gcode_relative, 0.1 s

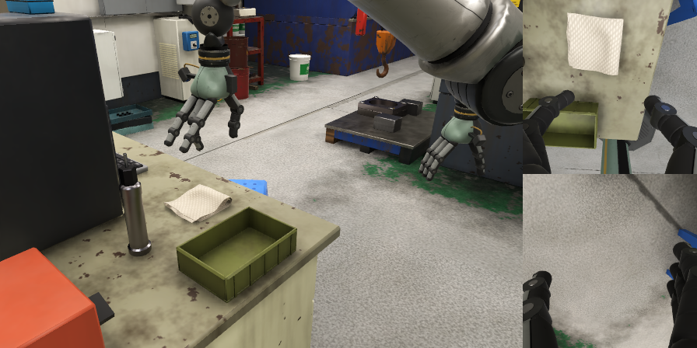R 485 11 707, 0 0 -100, 0 100 0, 126, tips 0 -75 145, 23 74 147, 0 74 147, -23 74 147. L 354 619 864, 0 2 -100, 71 -71 -1, 76, tips 0 48 145, 23 -103 129, 0 -47 147, -23 -103 129. Camera -414 580 1145, 90 -6 -43, -7 -100 0

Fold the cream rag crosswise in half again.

T2 G91 G1 X1.8 Y-17.1 Z11.8 A0.0 B0.0 C0.0 S94.5
T2 M100 (thumb) 0.0 1.1 0.0
T2 M100 (middle) 0.0 -1.1 0.0
